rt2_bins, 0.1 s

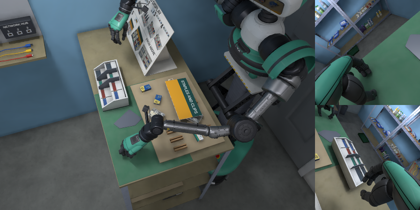R 569 -321 1049, 1 1 -100, 85 53 1, 17, tips 15 31 124, 23 63 125, 7 63 125, -10 40 66, -21 38 59. L 671 191 877, 0 1 -100, -100 5 0, 40, tips 15 -19 124, 23 -75 125, 6 -75 125, -10 -40 67, -21 -39 60. Base. Camera 756 674 1926, -21 -53 -82, -94 34 3

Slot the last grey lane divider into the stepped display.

0 128 128 128 128 128 128 208 128 128 128 128 128 128 128 128 128 128 128 128 128 128 128 128 128 128 128 128 128 148 128 128 128 128 128 128 128 128 128 128 128 128 128 128 128 128 128 128
